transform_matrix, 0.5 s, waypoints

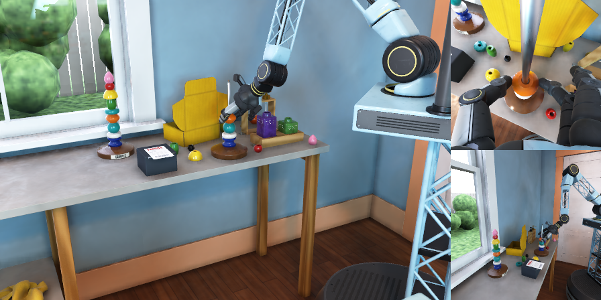R 695 -2 156, 69 -19 -70, -26 -97 0, 52, tips 0 -40 176, 30 95 177, 0 35 178, -30 103 174. Camera -100 1554 666, 44 -83 -35, -89 -46 -1
matrix: 0.677 -0.261 0.688 0.695 -0.185 -0.965 -0.185 -0.002 0.713 -0.002 -0.702 0.156; gripper: 0.052; thumb: 0.000 -0.040 0.176; index: 0.030 0.095 0.177; middle: 0.000 0.035 0.178; ring: -0.030 0.103 0.174

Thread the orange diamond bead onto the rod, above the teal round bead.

matrix: 0.649 -0.234 0.724 0.688 -0.161 -0.972 -0.169 0.001 0.743 -0.007 -0.669 0.186; gripper: 0.071; thumb: 0.000 -0.049 0.176; index: 0.030 0.113 0.167; middle: 0.000 0.046 0.178; ring: -0.030 0.116 0.165
